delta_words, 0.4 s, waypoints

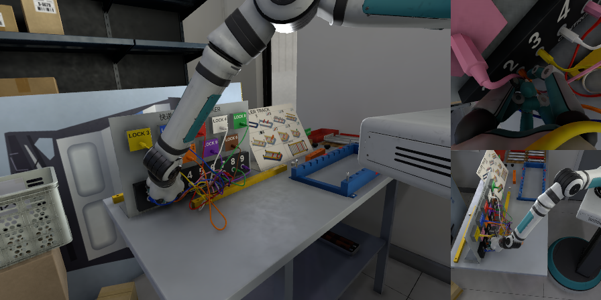R -213 328 691, -23 67 71, 33 74 -59, 26, tips 0 17 121, 12 0 144, -15 -21 74, 13 -14 97, -11 0 144. Base. Camera 386, -2 27 96, 100 7 0

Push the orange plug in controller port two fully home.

R left 1 up 1 away 3 open 6t500511482i484501490m502502515r500498496l516500490 B500500500
